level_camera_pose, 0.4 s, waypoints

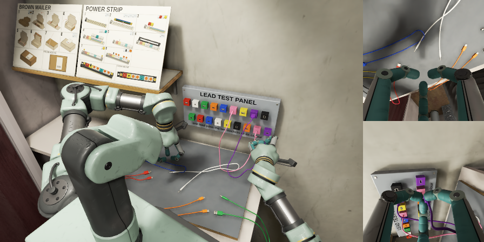R 290 619 741, 31 19 93, -54 84 1, 5, tips 0 -10 133, 10 4 133, -10 5 133. L -87 657 714, -1 100 0, 94 0 -35, 20, tips 0 18 133, 15 -9 132, -16 -9 132. Base. Camera 799, -3 56 83, 100 6 0
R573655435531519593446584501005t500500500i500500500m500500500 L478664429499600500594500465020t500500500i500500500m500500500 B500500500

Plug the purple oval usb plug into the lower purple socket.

R574655437524510597414548516000t500500501i487500491m513497492 Lm500499500
